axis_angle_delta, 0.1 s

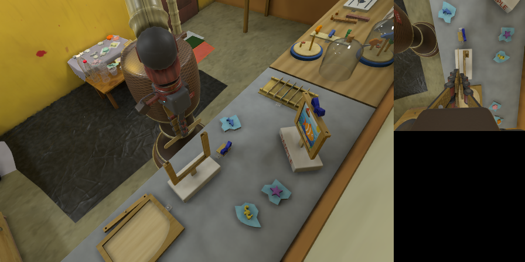R 506 -297 1069, 0 1 -100, 99 -11 -1, 1. Base. Camera 853 -519 1577, -48 38 -79, 74 66 -13

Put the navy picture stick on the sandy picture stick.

position: 0.2 -1.9 -0.2; rotation: -0.98 -0.02 -0.20 0.6; gripper: 0.0
base: 0.0 0.0 0.0
